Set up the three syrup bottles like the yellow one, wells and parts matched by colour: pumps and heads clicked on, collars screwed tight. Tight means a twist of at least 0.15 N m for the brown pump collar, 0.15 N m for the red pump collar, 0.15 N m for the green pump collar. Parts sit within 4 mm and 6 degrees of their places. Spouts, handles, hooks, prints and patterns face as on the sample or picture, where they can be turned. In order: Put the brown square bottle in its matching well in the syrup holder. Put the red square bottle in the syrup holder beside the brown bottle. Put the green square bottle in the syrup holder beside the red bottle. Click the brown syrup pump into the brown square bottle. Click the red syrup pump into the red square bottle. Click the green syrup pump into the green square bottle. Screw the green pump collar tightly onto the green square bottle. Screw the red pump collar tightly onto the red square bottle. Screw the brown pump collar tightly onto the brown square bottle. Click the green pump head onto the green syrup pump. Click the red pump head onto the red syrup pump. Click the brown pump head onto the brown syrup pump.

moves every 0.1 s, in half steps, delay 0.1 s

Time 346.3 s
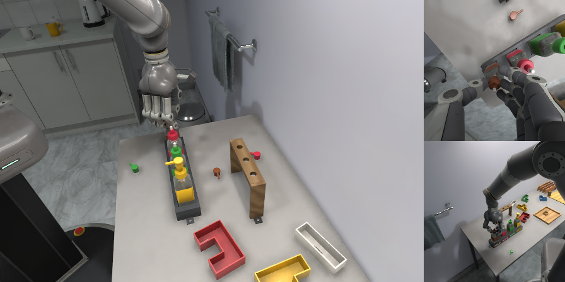C539 R460610415500600500456500410021t500477675i530517680m500521677r470517680e385477400

R500498498500552500500e508492483
R500498498500542500500e510492483
R500500500500536500500e506496487
R500500500500532500500
R500500500500530500500
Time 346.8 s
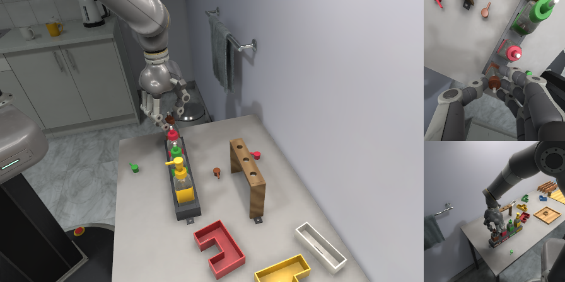C539 R460609415500600500419500441021t500477675i530517680m500521677r470517680e386477397

R500500500500526500500
R500500500500524500500
R500500500500524498500
R500500500500526498500
R500500500500526500500
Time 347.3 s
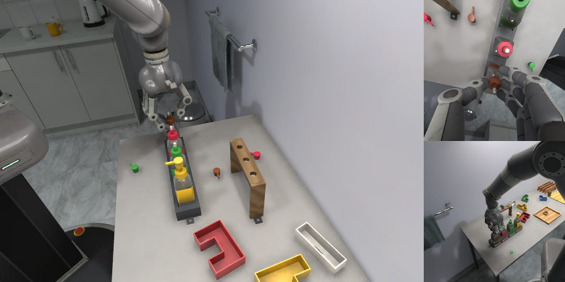C539 R460610415500600500407500462020t500477675i530517680m500521677r470517680e385478400

R500500498500524500500
R500500498500524500500
R500500498500526500500
R500500500500526500500
R500500500500520500500
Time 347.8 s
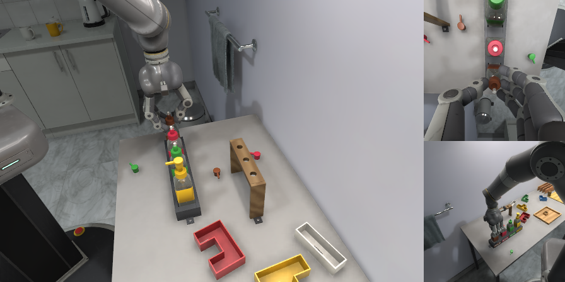C539 R460610415500600500401500484020t500477675i530517680m500521677r470517680e384479402

R500500500502512500500
R500500500500500500500
hold
hold
hold
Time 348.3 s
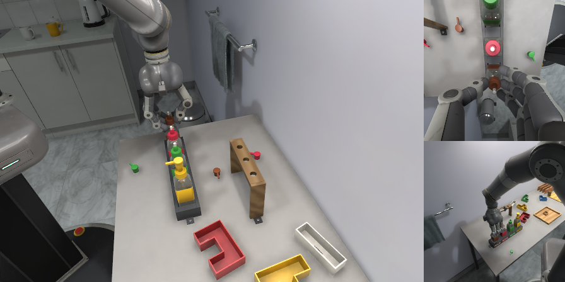C539 R460610415500600499401499486020t500477675i530516679m500521677r470515679e384479403

hold
Rt500525489i500498498m500461480r500498498
R500498500t500512495i500499499m500480492r500499499
Rt500499500i500501500m500499500r500501500
Rt500498500m500501500
Rt500498500i500501501m500502500r500501501
Rt500497500m500503500
Rt500491500i500526507m500509500r500534506
Rt500490501i500568500m500510500r500568500
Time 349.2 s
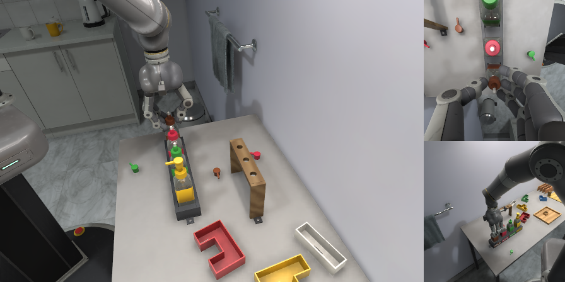C539 R460609415500600499401500487028t500473675i530518680m500525678r470518680e384479403

Rt500493501i500579491m500507500r500578491
Ri500570480r500566480e505494489
Ri500538483r500536484e513490477
Rt500499500i500523486r500522488e513490473
Ri500514490r500516488e513490473
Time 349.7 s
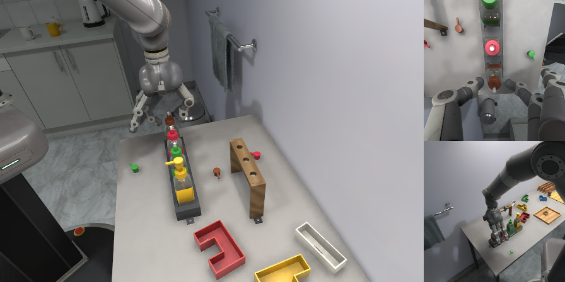C539 R460609415500600499401500487044t500466676i530608670m500533678r470607670e385478400

Ri500512490r500513490e513490473
R500488500i500507494
R500464500i500503497
R496442498500498500500i500505496
R489430493500492500500r500501499
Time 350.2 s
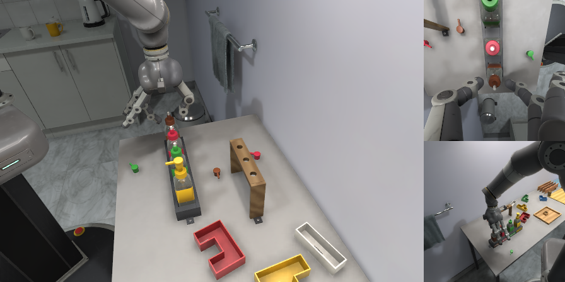C539 R460604415500600500401500487045t500465676i530621661m500533678r470624658e384473392

R479434487500486500500
R461458477500484500500i500501499e468466446
R444488467500480500500e471470444
R433518457500474502500
R425544456500468502500
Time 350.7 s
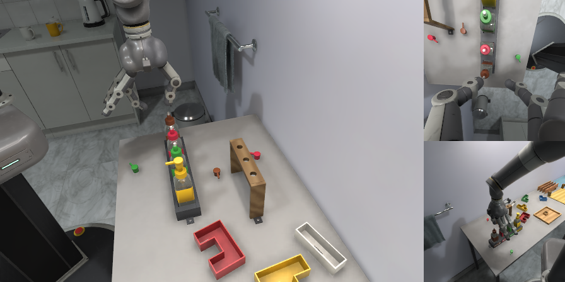C539 R452593409501600500403501474045t500465676i530625657m500533678r470625657e376466381

R430564459498466500500
R440576464500466500500
R451586472500466500500
R462590479500470500500
R475586487500474502500
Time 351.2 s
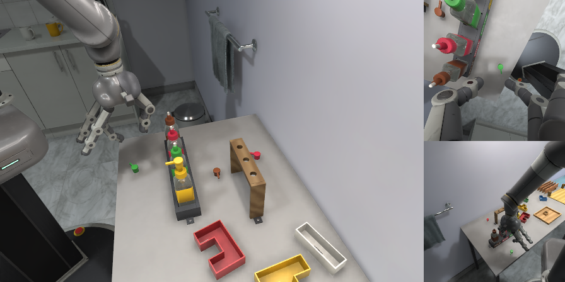C539 R433614399501600500419501442045t500465676i530625657m500533678r470625657e378466380

R487574490500480502500
R495554495500488500500
R498534498500494498500
hold
R500502500
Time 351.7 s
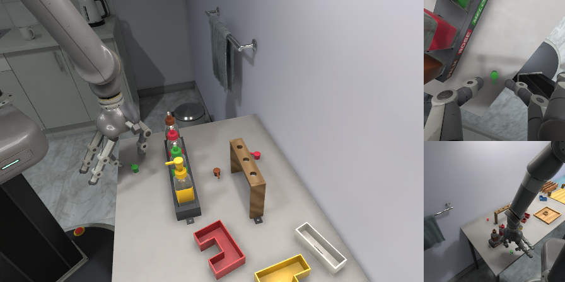C539 R430630397500600499428500431045t500465676i530625657m500533678r470625657e388472385

hold
hold
R500512502t500505500m500496500
R500526502
R500530500t500505500m500496500
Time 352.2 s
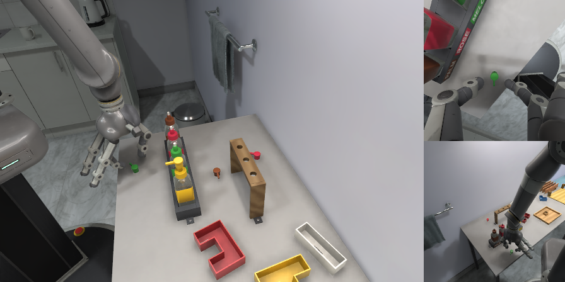C539 R430633397500600500428500431039t500468676i530625657m500530678r470625657e391473387

R500528500502502500500t500505500m500496500
R500524500t500505500m500496500
R500516500t500505500m500496500
R500508500t500505500m500496500
Rt500505500m500496500
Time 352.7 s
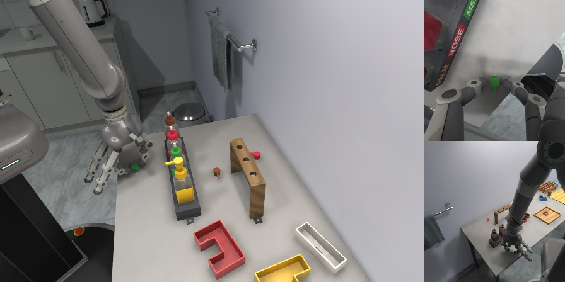C539 R430638397500600500427500432027t500474676i530625657m500525678r470625657e396477388

Rt500505500m500496500
Rt500505500m500496500
Rt500505500m500496500
Rt500505500m500496500
Rt500509496i500497502m500485494r500497503
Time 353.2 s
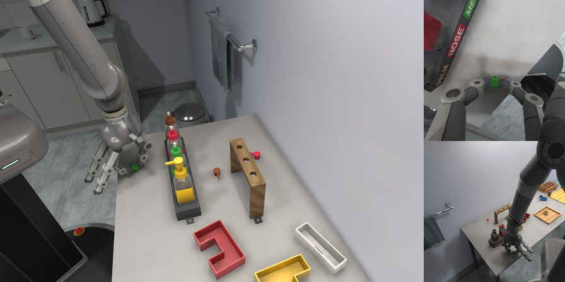C539 R430638397500600500427501432018t500480676i530625657m500521678r470625657e396477388

Rt500519491i500494505m500470485r500493506
Rt500527486i500493506m500458476r500493506
Ri500492506m500460478r500492506
R500496500t500526487i500492506m500459478r500492506
R500478498500498500500i500492506r500492506
